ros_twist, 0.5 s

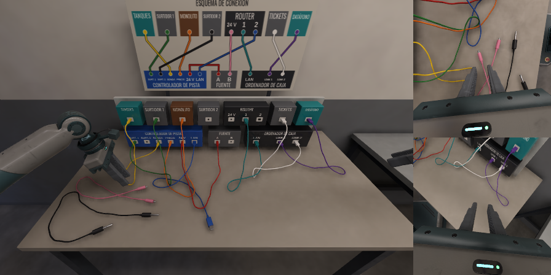R 504 -552 245, 47 34 -82, 58 -82 0, 30. L 574 307 81, 6 -27 -96, -98 -22 0, 30. Base. Head 0 36. Camera 140 -1 590, 81 0 -59, 0 -100 0

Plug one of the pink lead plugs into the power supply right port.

right_twist: {linear: {x: 0.000, y: 0.000, z: 0.000}, angular: {x: 0.00, y: 0.00, z: 0.00}}
right_gripper: {position: 0.030}
left_twist: {linear: {x: 0.019, y: -0.055, z: -0.033}, angular: {x: -0.54, y: -0.11, z: -0.02}}
left_gripper: {position: 0.030}
cmd_vel: {linear: {x: 0.000, y: 0.000}, angular: {z: 0.000}}
head: {pan: 0.00, tilt: 0.00}
